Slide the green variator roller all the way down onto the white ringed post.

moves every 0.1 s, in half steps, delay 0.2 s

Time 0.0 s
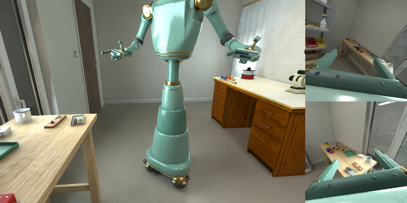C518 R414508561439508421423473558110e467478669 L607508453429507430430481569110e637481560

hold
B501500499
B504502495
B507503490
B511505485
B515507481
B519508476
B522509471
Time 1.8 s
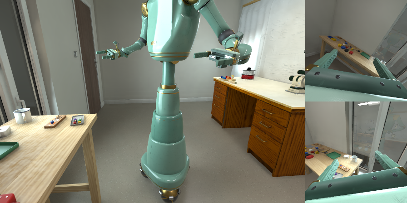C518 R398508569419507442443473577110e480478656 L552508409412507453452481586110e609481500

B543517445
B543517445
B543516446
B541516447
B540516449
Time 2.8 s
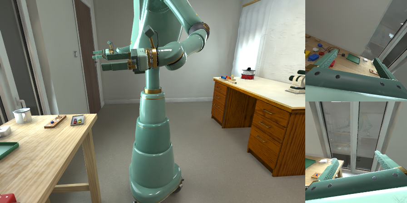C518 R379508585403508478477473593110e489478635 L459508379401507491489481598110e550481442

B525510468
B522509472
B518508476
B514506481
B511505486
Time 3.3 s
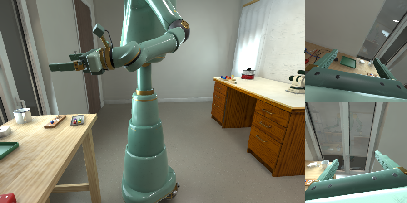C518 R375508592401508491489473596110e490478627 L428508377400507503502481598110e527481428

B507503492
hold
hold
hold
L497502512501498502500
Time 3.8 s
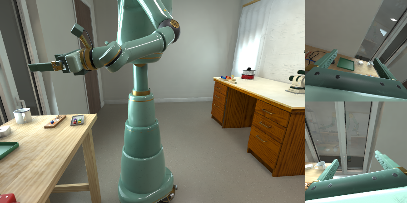C518 R373508595400508495493473596110e490478624 L416508377401507508506481598110e518481424

L489508530503494500497
L479514557507490500500
L474518580510488497497
L470522595514488492500
L469524601515490487500
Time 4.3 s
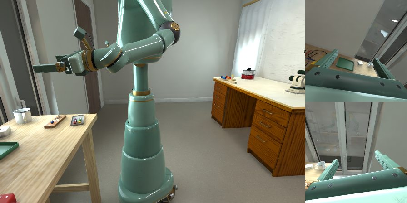C518 R374508594400508495493473596110e490478624 L415510383400507504502479598107e519483430

L469528601513496481500
L470528595511502477496
L476522576506506478500
L483516559504508482500
L486514549502508486500
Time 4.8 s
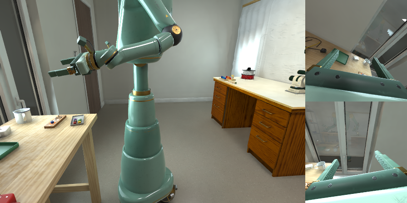C518 R374508595400507495494473596110e490478624 L406516409402520499493469595101e523483438

L483512552502510486500e459432337
L481516566500514480500e413416308
L484526573497520472497
L485530575491522470500
L483526576486524471497
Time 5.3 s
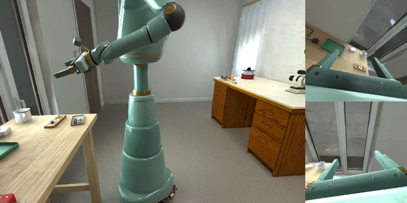C518 R374508595400507495494473596110e490478624 L401520424406534507496467594101e516469404

L485522575485526472500
L486522572486526473500
L483522572486526473500
L482522574484526475497
L480520578485524476500
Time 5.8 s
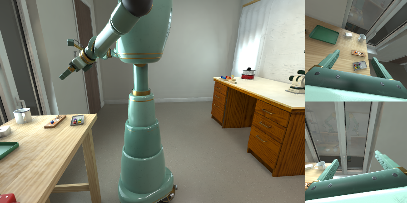C518 R374508595400508495494473596110e490478624 L397527443420557520508478597097e487462387

L481520580485524476500
L483520579482524476500
L485518575482524476497
L486518569482524478500
L485516565480524480500
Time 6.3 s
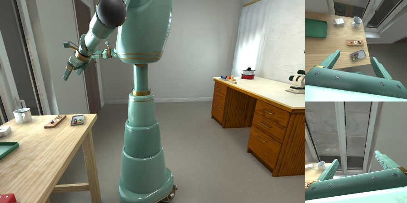C518 R374508595400508495494473596110e490478624 L392533463439576525525489596094e467470393

L488514555482520481500
L492510543484516485500
L494506529490512490500
L497504517494508495500
L500502507
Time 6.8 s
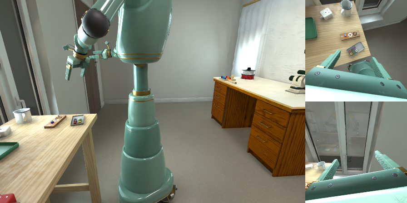C518 R374508595400508495494473596110e490478624 L388537477457588521541498591091e450477406

L501500502499500498500
hold
hold
hold
R500504500 L500506500
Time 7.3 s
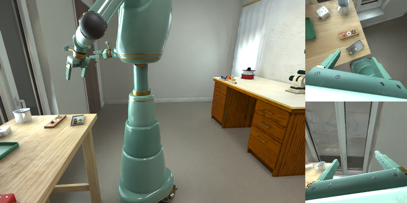C518 R374508595400508495493473596110e490478624 L388537481461590519545500589091e447477409

R500516500e498514504 L500518500e495510496
R500530500e496528505 L500530500e488522494
R500540500e498540504 L500538500e488532494
R500548500e498542501 L500546500e489534495
R502554499e497544500 L500554500e490536497
R502550499e497544500 L502550499e493538497
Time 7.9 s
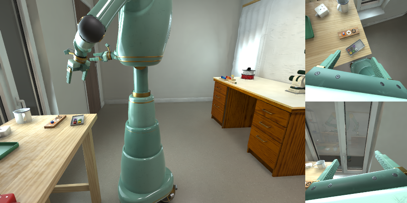C518 R374514595400508495494473596110e490483625 L388543481461590519545500589091e445481408

R500544500e498542501 L500544500e493538497
R500542500e500540503 L500542500e493538497
R501542502e500540503 L500542500e493538497
R501544502e498542501 L500544500e493538497
R500540500e500540503 L500540500e493538497
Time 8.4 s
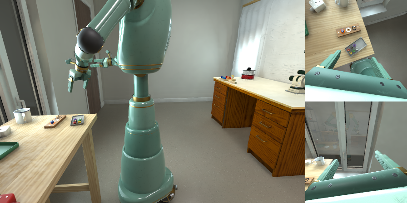C518 R374527595400507495493473596110e489495625 L388556481461590519545500589091e443491407

R502542499e498542501 L500540500e495538496
R502540499e498540501 L502540499e495538496
R502542499e498540501 L502542499e493540497
R500542500e497542502 L500542500e493540497
R500542500e498542501 L500542500e493540497
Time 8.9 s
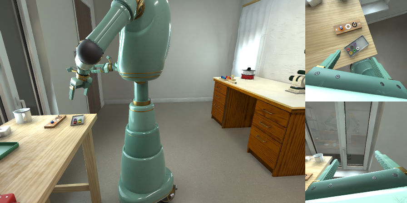C518 R374537595400507495494473596110e489505625 L388566481461590519545500589091e441501407

R500542500e498540501 L500542500e493538497
R500542500e497538502 L500542500e493538497
R500538500e498538504 L500536500e490536497
R500528500e499536508 L500528500e490534493
R500516500e500522507 L500516500e491520494
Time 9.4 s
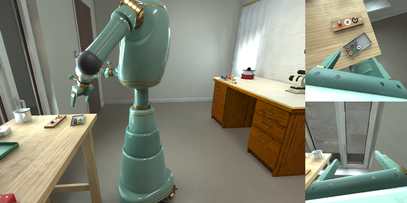C518 R374549595400507495493473596110e488516626 L388578481461590519545500589091e440512406

Le493504497
L500500500
hold
hold
hold
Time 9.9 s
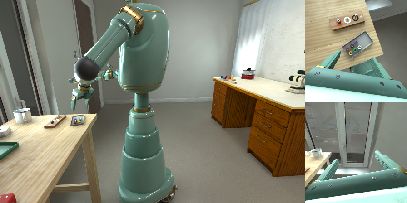C518 R374553595400507495493473596110e488521627 L387582480461590519545500589091e438516405

L497514502500500500460
L492532506500500500460
L486552508500500500460
L483562507500500500474
L481564508
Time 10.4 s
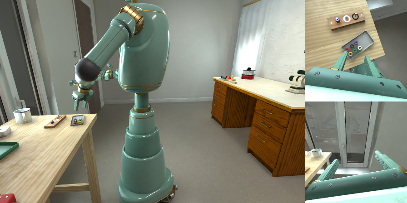C518 R374553595400507495494473596110e488521627 L386587481461590519545500589037e438517407

L483560510
L487544507
L492526503
L498512501
L500504500
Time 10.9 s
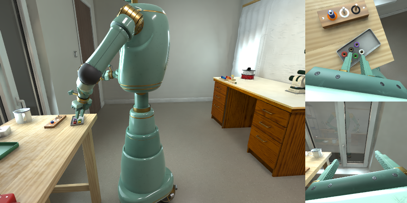C518 R374553595400508495493473596110e488521627 L382601483461590519545500589025e436522415

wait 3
L500500500
L498504501503502500500
L498508501503504500500
L498510501
L497512502
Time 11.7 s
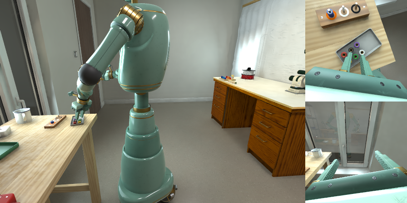C518 R374553595400507495493473596110e488521627 L382602484461590520546500589025e436522415

L497512502
L497510502
hold
hold
L502500499500500500475
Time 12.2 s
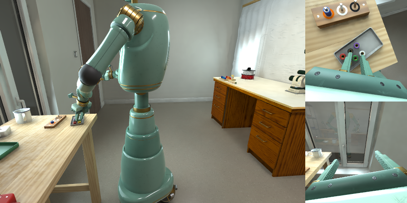C518 R374553595400508495493473596110e488521627 L381605484461590521547499588025e436523417

hold
hold
L500498500
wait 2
L500498500
L500488500
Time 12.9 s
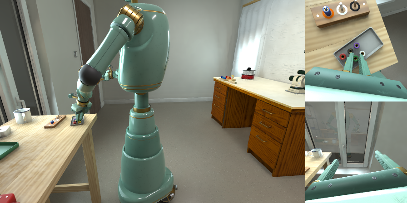C518 R374553595400507495493473596110e488521627 L381606484461590521547499588017e436523417

L500472500
L496444498
L487428499500498500500
L452438498500496500500
L416464499499496498500
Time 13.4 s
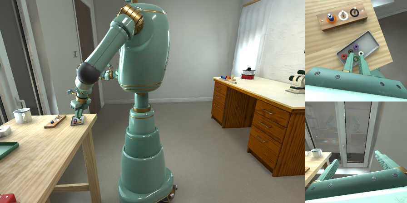C518 R374553595400507495493473596110e488521627 L380597484461590521547499588017e435521415

L393484498500496500500
L393498498500494500500
L408508495
L425512495501496502500
L449514497
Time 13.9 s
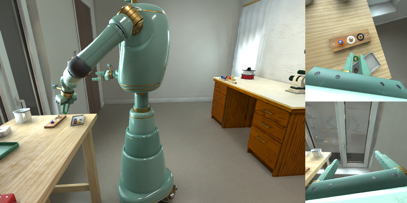C518 R373553595400508495494473596110e488521627 L358591483461590519543499590017e424515420

L472512498
L489506498
L497502500
hold
hold
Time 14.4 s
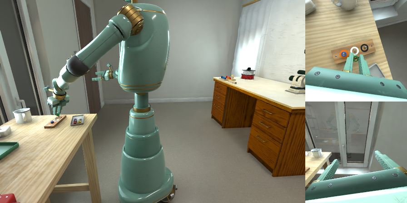C518 R374553595400508495493473596110e488521627 L348594482460590519542499591017e419515428

L486504505
L473508507
L470510509
L477512506
L488508504
hold
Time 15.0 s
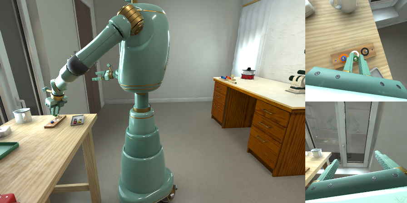C518 R373553595400508495493473596110e488521627 L344596484460590519542499591017e417514433

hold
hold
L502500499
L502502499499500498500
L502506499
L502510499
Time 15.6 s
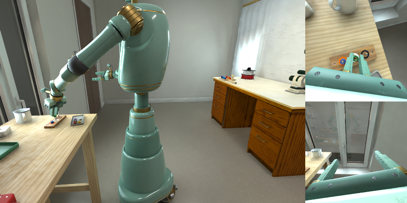C518 R374553595400508495493473596110e488521627 L342597484460590519542499591017e416515436

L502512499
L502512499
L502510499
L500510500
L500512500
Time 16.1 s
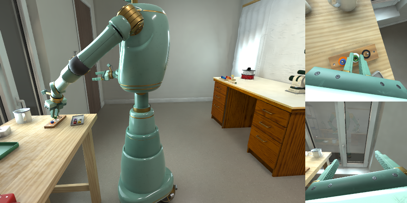C518 R374553595400508495493473596110e488521627 L342600484461590519542499591017e417515437

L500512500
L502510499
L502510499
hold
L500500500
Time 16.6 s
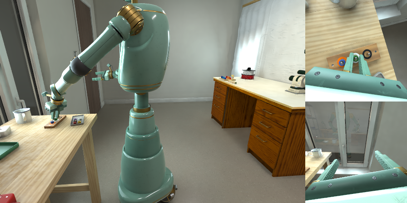C518 R373553595400508495493473596110e488521627 L342603484461590519542499591017e417516440

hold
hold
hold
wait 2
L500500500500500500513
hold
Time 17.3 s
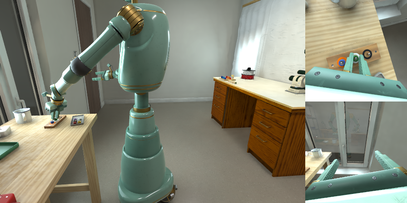C518 R374553595400507495493473596110e488521627 L342603484461590519542499591017e417516440

hold
hold
L500498500
L502490499
L503478498
L511458495
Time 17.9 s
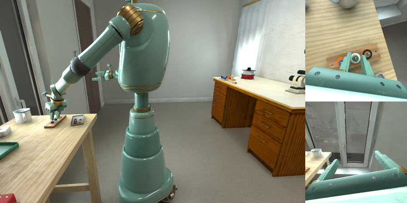C518 R374553595400507495493473596110e488521627 L342603484461590519542499591030e417516441

L520438490500500500540
L531426485500500500540
L542422480500500500540
L545426477500500500540
L544434478
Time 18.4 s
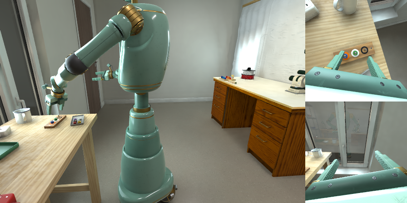C518 R373553595400507495493473596110e488521627 L347589482460590518541500591070e418513428

L533450484
L522468489
L512484496
hold
hold
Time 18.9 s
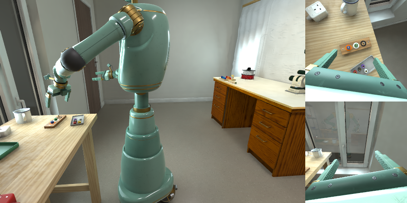C518 R374553595400507495493473596110e488521627 L356575477460590518541500591110e422508413

hold
hold
hold
hold
L500498500
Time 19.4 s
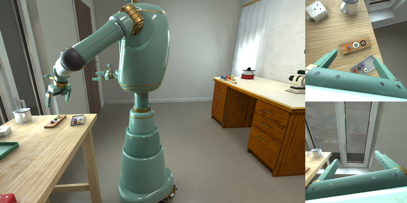C518 R374553595400507495493473596110e488521627 L356575478460590518541500591110e422507413

hold
hold
hold
hold
hold
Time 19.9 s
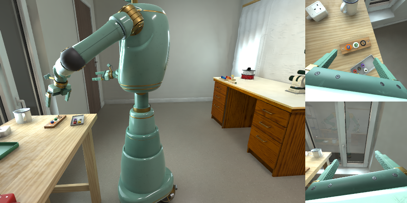C518 R374553595400507495493473596110e488521627 L356575478460590518541500591110e422507413

done
